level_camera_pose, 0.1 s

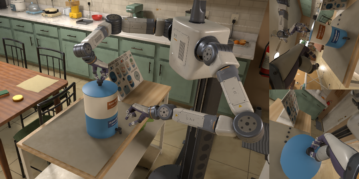R -179 600 1192, -1 100 0, 75 0 66, 14, tips 14 33 124, 24 61 126, 6 62 125, -10 40 66, -21 39 60. L -7 695 926, -67 74 -5, 45 35 -82, 13, tips 15 -28 124, 15 -67 126, 6 -44 74, -10 -40 66, -22 -39 59. Base. Camera 1776, 1 49 87, 100 -3 0
R455650548499600500575500566014t500500500i500500500m500500500r500500500l500500500 L498674481433574495545535418013t500500500i500500500m500500500r500500500l500500500 B500500500

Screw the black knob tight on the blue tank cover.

R455652548499600500598500519014t501500501m500500501 L498674482433574495545535418013i500500499
